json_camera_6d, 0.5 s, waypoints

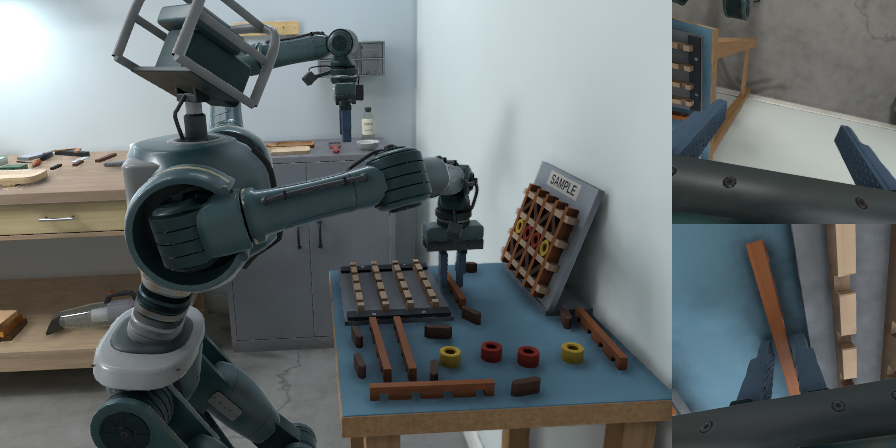R 234 115 1200, 3 96 29, -100 5 -5, 21. L 23 -219 1429, 3 96 29, -4 -29 96, 110. Base. Camera 491, -3 -96 -29
{"right": {"position": [0.234, 0.115, 1.200], "rotation": [0.065, 0.287, -0.956, -0.997, 0.048, -0.053], "gripper": 0.021}, "left": {"position": [0.023, -0.219, 1.429], "rotation": [-0.999, 0.043, -0.029, -0.041, -0.292, 0.956], "gripper": 0.110}, "base": [0.000, 0.000, 0.000]}

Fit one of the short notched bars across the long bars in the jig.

{"right": {"position": [0.234, 0.115, 1.200], "rotation": [0.065, 0.288, -0.955, -0.997, 0.048, -0.054], "gripper": 0.000}, "left": {"position": [0.023, -0.219, 1.429], "rotation": [-0.999, 0.043, -0.029, -0.040, -0.291, 0.956], "gripper": 0.110}, "base": [0.000, 0.000, 0.000]}
